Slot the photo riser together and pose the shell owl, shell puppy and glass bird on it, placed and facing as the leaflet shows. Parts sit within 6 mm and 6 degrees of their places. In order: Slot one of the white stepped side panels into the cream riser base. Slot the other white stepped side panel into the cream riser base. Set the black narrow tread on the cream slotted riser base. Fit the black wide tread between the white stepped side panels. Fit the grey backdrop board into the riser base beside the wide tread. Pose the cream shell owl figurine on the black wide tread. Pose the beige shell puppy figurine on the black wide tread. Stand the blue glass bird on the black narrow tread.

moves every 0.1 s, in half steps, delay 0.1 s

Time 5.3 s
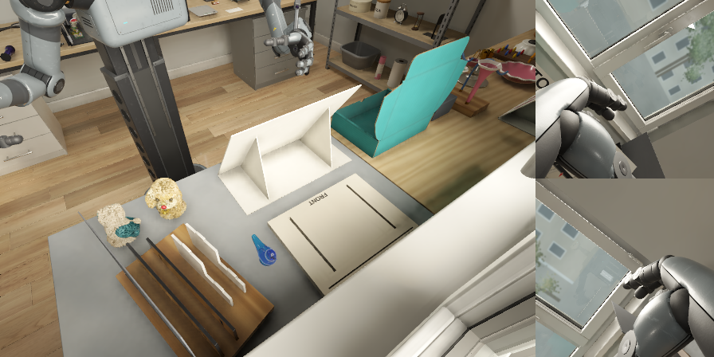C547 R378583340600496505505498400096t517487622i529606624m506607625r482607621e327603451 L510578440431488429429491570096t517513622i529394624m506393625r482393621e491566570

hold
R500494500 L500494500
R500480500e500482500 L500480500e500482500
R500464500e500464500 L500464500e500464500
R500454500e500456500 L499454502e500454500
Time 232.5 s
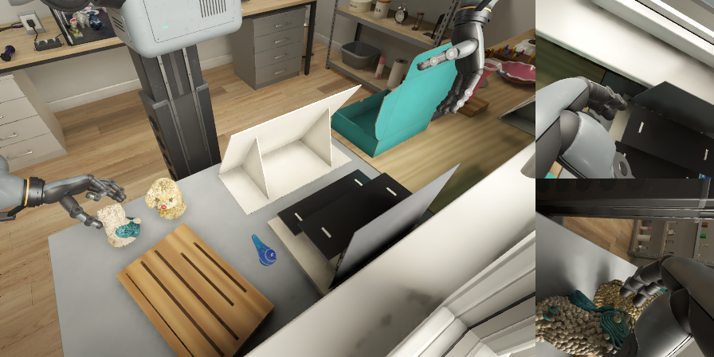C547 R399640353572566478523508597069t517507624i528592625m506592625r487540566e352517351 L592576390426556462433433531096t517513622i529394623m506393625r482393621e562530491

Rt500492499i500502499r500500501
hold
Rt500498500
Rt500503500i500497500m500497500
Rt500506500i499494500m500495500
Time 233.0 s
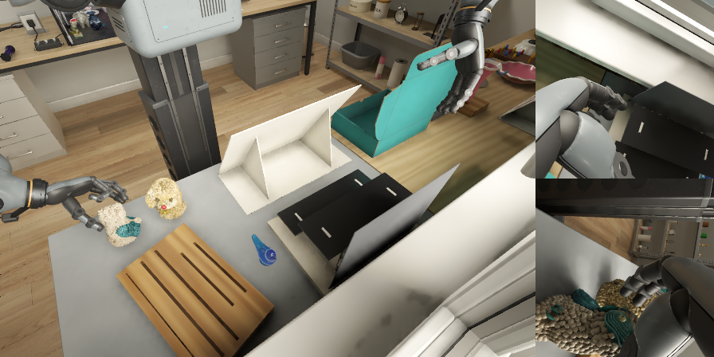C547 R400641353572566478523508597077t517499624i528593625m506593625r487540567e352518351 L592577390426556462433433531096t517513622i529394623m506393625r482393621e562530491

Rt500505500
Rt500505500i499494500m500495500
Rt500505500i499494500m500495500
Rm500495500
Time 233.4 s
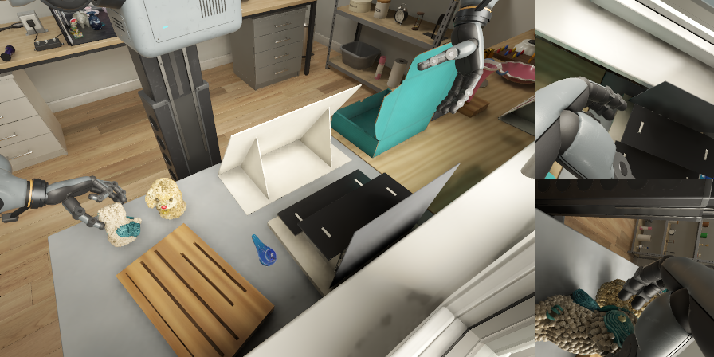C547 R400641353572566478523508597063t517506624i527585625m506586625r487540567e352518351 L592577390426556462433433531096t517513622i529394623m506393625r482393621e562530491

Rt500499500i500495500m500495500
Ri500495500m500495500
Ri500495500m500495500
Ri500495500m500495500
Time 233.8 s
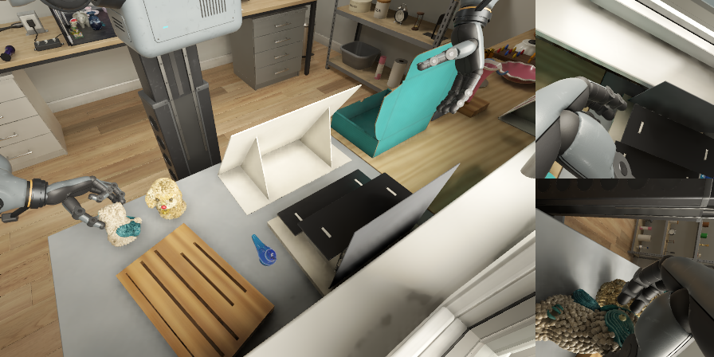C547 R399641353572566478523508597058t517506624i527580625m506581625r487540567e352518351 L592577390426556462433433531096t517513622i529394623m506393625r482393621e562530491

Ri500495500m500495500
Ri500495500m500495500
Ri500495500m500495500
Ri500495500m500500499
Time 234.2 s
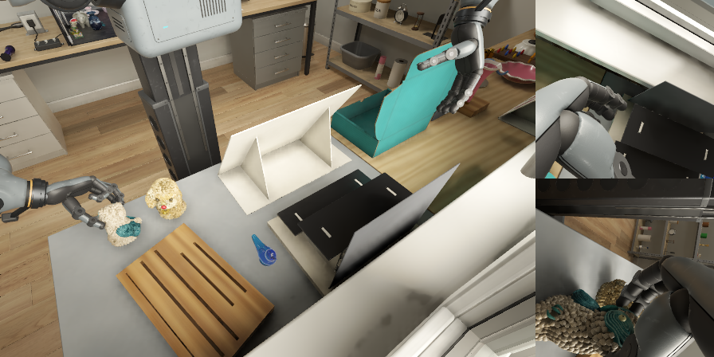C547 R400641353572566478523508597053t517505624i526574625m506576625r487540567e352518351 L592577390426556462433433531096t517513622i529394623m506393625r482393621e562530491

Ri500495500
Rt500501500i500500499m500499500
Rt500510500i500497499m500495499r500500499
Rt501518499i500494498m500491498r500500497
R500498500t501523498i499490498m500489497
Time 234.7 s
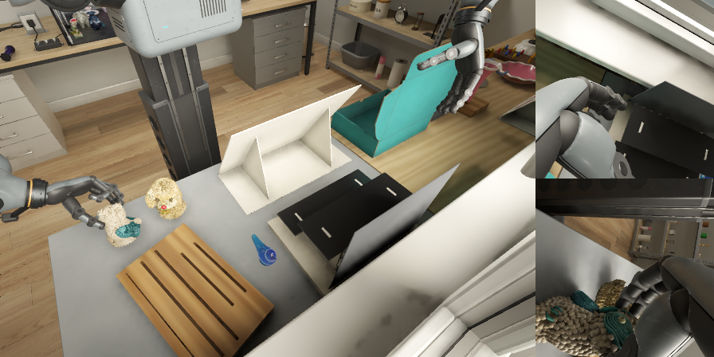C547 R399641353572566478523508597049t516507624i526571624m506574624r487540566e352518351 L592577390426556462433433531096t517513622i529394623m506393625r482393621e562530491

R500488500r500500497
R500478500t501523498i499488498m500488497r500500497
R500470500r500500497
R499470502r500500497
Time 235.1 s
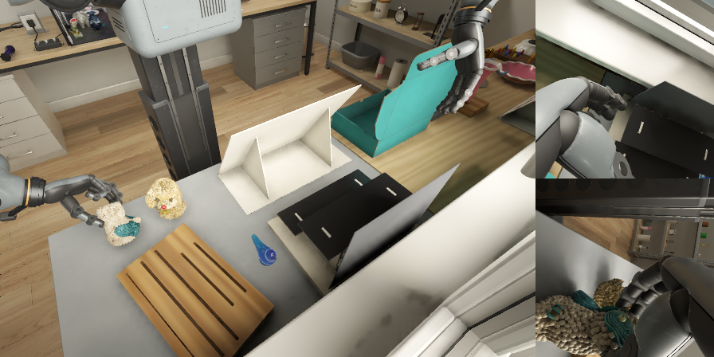C547 R399639353572566478523508597047t517508624i526570624m506573624r487540563e353516351 L592576390426556462433433531096t517513622i529394623m506393625r482393621e562530491

R499480502r500500497
hold
R500498500r500501498
hold
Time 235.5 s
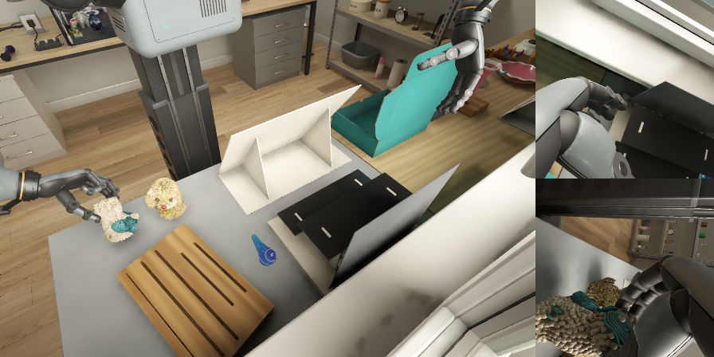C547 R399635353571566478523508597047t517508624i526570625m506573625r487540559e353512351 L592577390426556462433433531096t517513622i529394623m506393625r482393621e562530491

R503496499
R514486497498498499500r500501499
R530476496497496497500
R550472491495494496500
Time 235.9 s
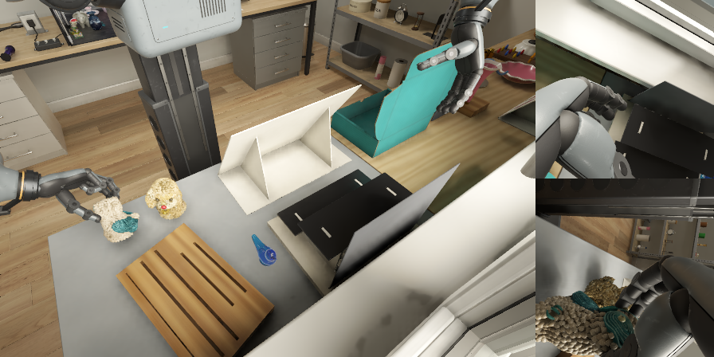C547 R402633353572566478522508597047t517508624i526570625m506573625r487542558e354510351 L592576390426556462433433531096t517513622i529394623m506393625r482393621e562530491

R567470488496492494500
R582468483494490493500
R589464480492490492500
R593462482492490492500
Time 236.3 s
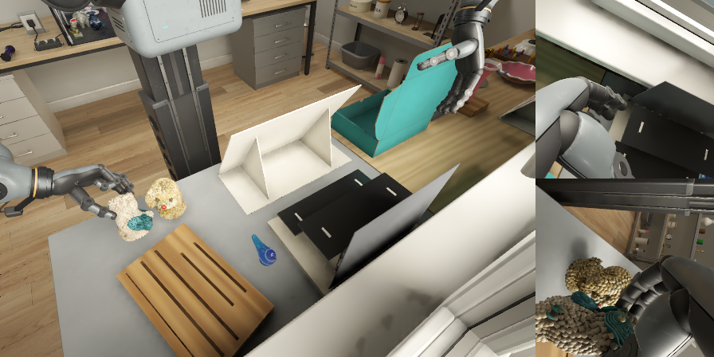C547 R415627350576562480517511598047t517508624i526570625m506573625r487542557e355508350 L592577390426556462433433531096t517513622i529394623m506393625r482393621e562530491

R595464483493490490500
R597464483493490490500
R595466483494490493500
R596468485494490493500
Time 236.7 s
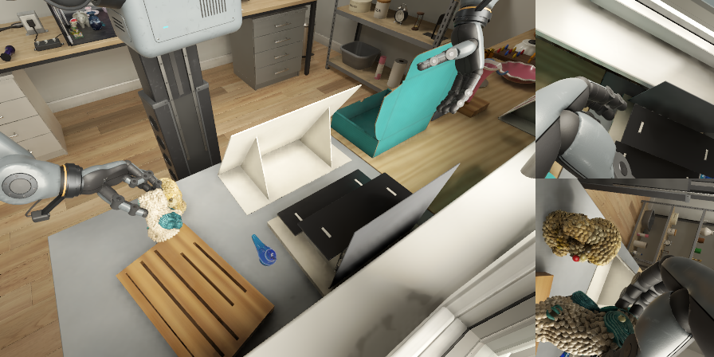C547 R436619346581557483510515598047t517508624i526570625m506573625r487542557e356510348 L592577390426556462433433531096t517513622i529394623m506393625r482393621e562530491

R599468489494492493500
R599470493496494494500
R600472496497496497500
R600474500e531548468
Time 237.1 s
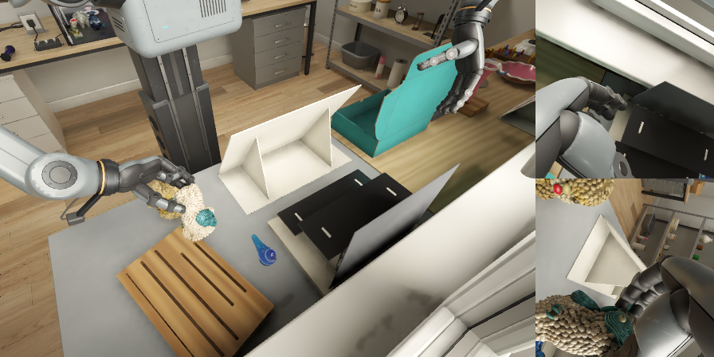C547 R460611343584552486505519598047t517508624i526570625m506573625r487542557e359522343 L592577390426556462433433531096t517513622i529394623m506393625r482393621e562530491

R601476503499498497500e545550463
R603480508e552546462
R602482512500502500500e563546462
R601482514501504503500e569536462
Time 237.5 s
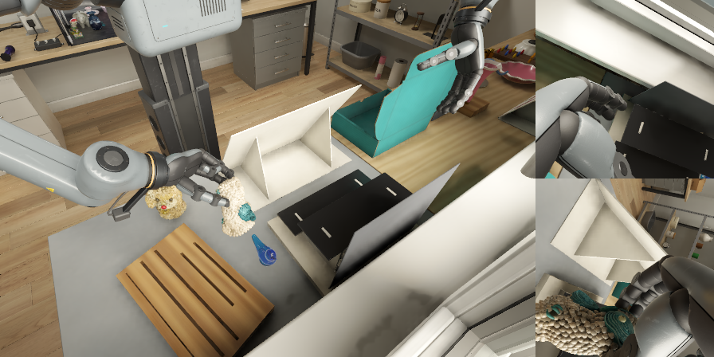C547 R483607344585551486504519598047t517508624i526570625m506573625r487542557e370533334 L592577390426556462433433531096t517513622i529394623m506393625r482393621e562530491

R601484518503506503500
R602486521503506503500
R601488523505508504500
R601492524505508504500
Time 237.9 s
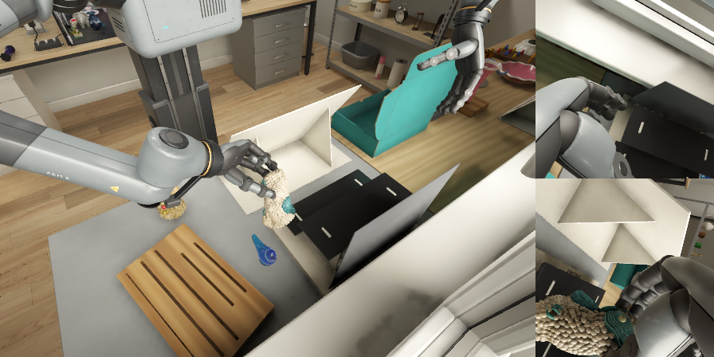C547 R503604346583553484507518598047t517508624i526570625m506573625r487542557e384537328 L592577390426556462433433531096t517513622i529394623m506393625r482393621e562530491

R599492528504510506500
R598492530506510507500
R600494531506510507500
R600496531506512507500
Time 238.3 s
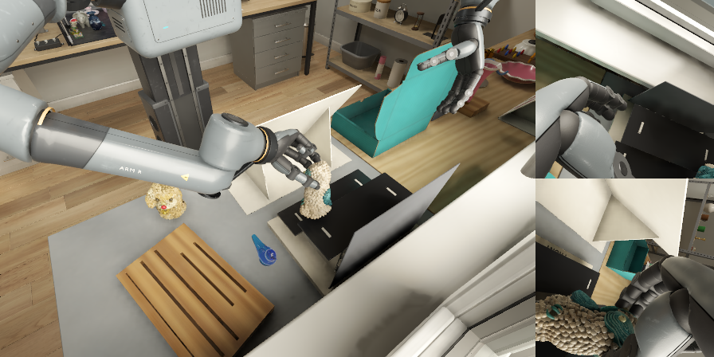C547 R526603352579558481513514598047t517508624i526570625m506573625r487542557e406538323 L592577390426556462433433531096t517513622i529394623m506393625r482393621e562530491

R598496530507512505500
R595496528507510505500
R589498526506510507500
R579498524505510504500
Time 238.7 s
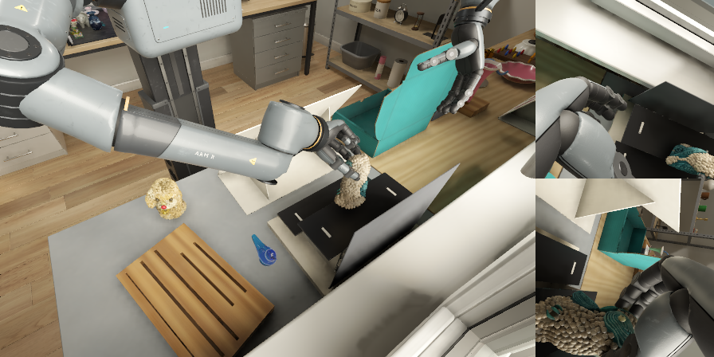C547 R550603359574563478521510597047t517508624i526570625m506573625r487542557e435536327 L592577390426556462433433531096t517513622i529394623m506393625r482393621e562530491

R567502521505508504500
R554508517503506503500
R543512512501506503500
R524518506502504501500
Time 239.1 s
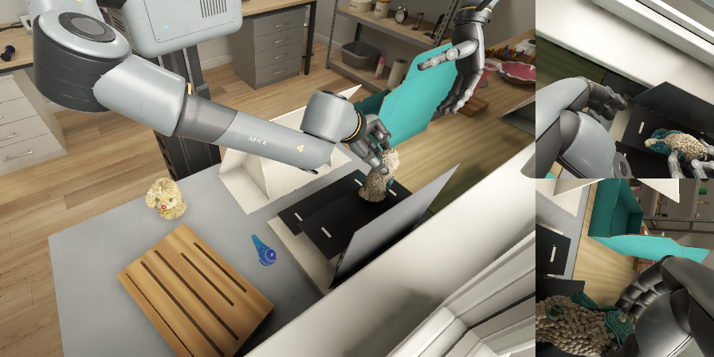C547 R563604362571566476526508596047t517508624i526570625m506573625r487542557e446537332 L593577390426556462433433531096t517513622i529394623m506393625r482393621e562530491

R506522501
R496516500
R496504498
hold
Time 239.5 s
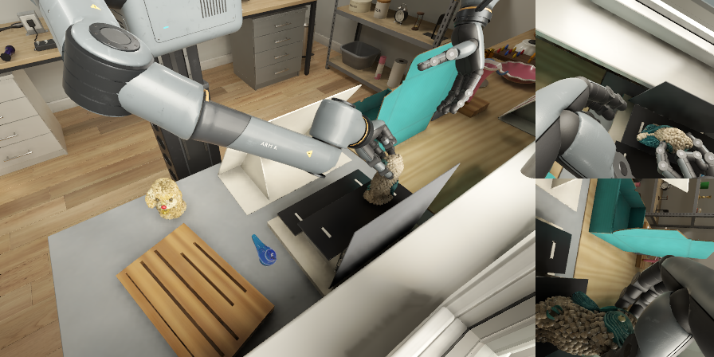C547 R567608363570567475527507596047t517508624i526570625m506573625r487542557e449541335 L592577390426556462433433531096t517513622i529394623m506393625r482393621e562530491

hold
R500498491501498498500
R499498482
R496504483
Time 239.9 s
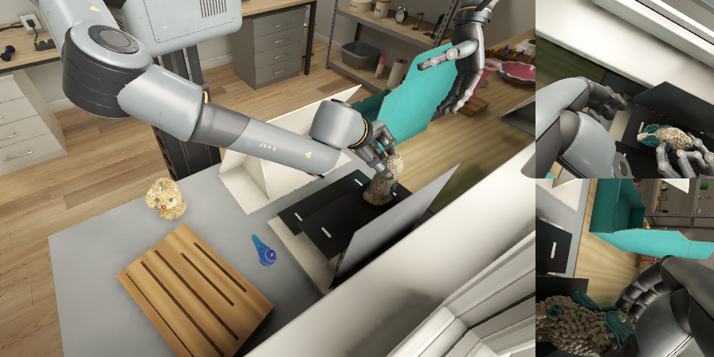C547 R567608362571567476527507596047t517508624i526570625m506573625r487542557e448542335 L592577390426556462433433531096t517513622i529394623m506393625r482393621e562530491

R498508495
R500508500
R499504502
R499504502
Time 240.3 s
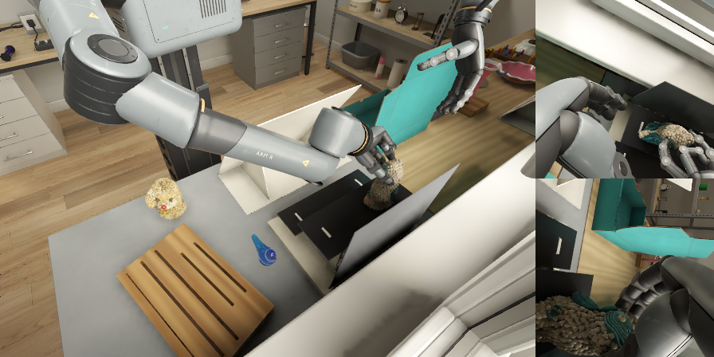C547 R566610360571566476527506596047t517508624i526570625m506573625r487542557e448544335 L592577390426556462433433531096t517513622i529394623m506393625r482393621e562530491

R497504501
hold
hold
hold
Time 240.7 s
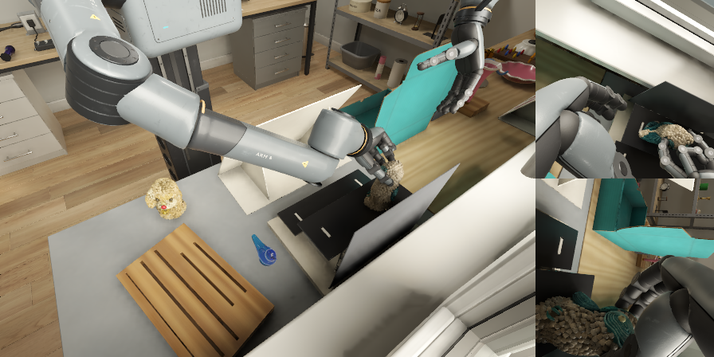C547 R566610360571566476527506596047t516508624i526570625m506573625r487542557e448544335 L592576390426556462433433531096t517513622i529394623m506393625r482393621e562530491

hold
R500502500t501512500i500494499m500494499
R500502500t501500500i500500501m500499500
Rt500499500i500501500m500501500
Rt500499500i500502500m500502500
Rt500499500i500502499m500503500
Rt500498500i500503500m500503500
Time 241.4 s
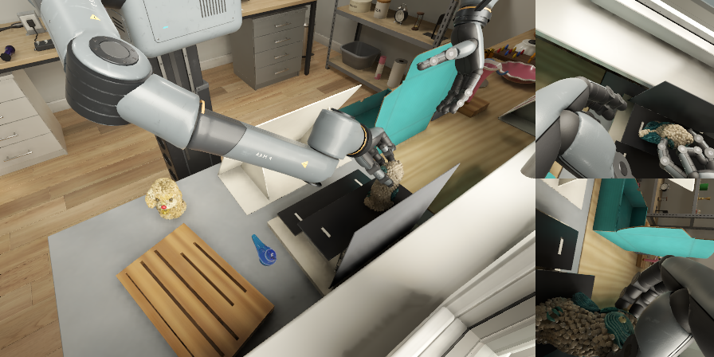C547 R566611360571566476527506596051t516505624i526572625m506575625r487542557e448544335 L592577390426556462433433531096t517513622i529394623m506393625r482393621e562530491

Rt501494500i501512500m500512500r500499503
Rt501490500i502519500m500516500r500499505
Rt501494500r500499505
Rt500499500r500499506
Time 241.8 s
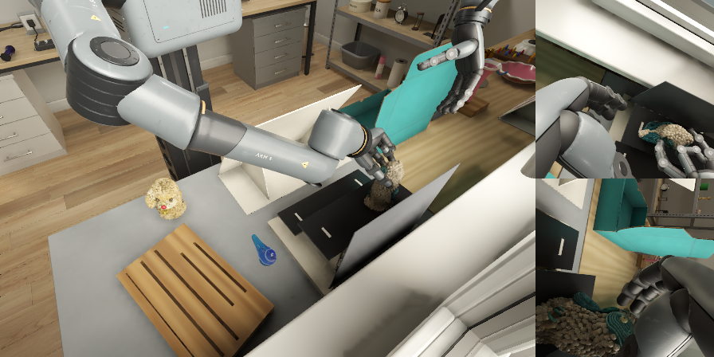C547 R566611360571566476527506596073t517498624i527587625m506588625r487541561e448544335 L592577390426556462433433531096t517513622i529394623m506393625r482393621e562530491

Rt500504500
Rt500504500r500500503
Rr500500502
hold
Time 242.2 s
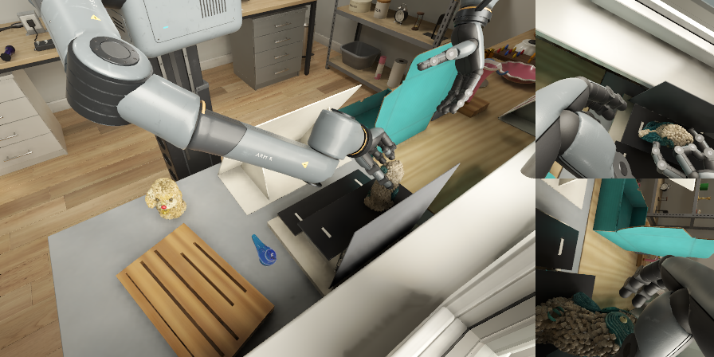C547 R566611360571566476527506596074t517501624i528592625m506592625r487540566e448544335 L592577390426556462433433531096t517513622i529394623m506393625r482393621e562530491

hold
R487484505t500494500i501506500m500506500
R473466508t500490500i501508501m500510500
R459450508501498498500
R448444510i500504499
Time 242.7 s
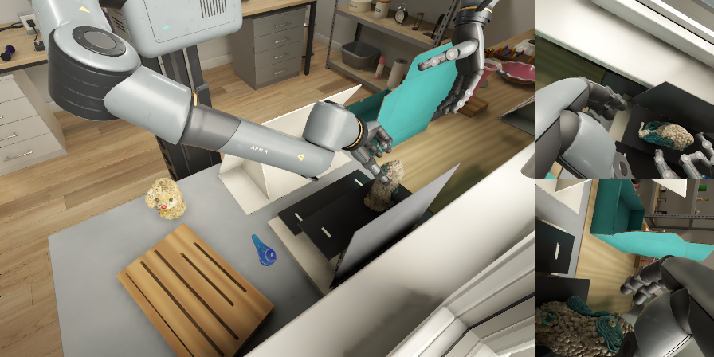C547 R563606362571566476527506596089t517494624i528599625m506599625r487540567e445541333 L593577390426556462433433531096t517513622i529394623m506393625r482393621e562530491

R431444507502494495500
R418446503505488489500
R408452497505484483500
R403458492504482480500
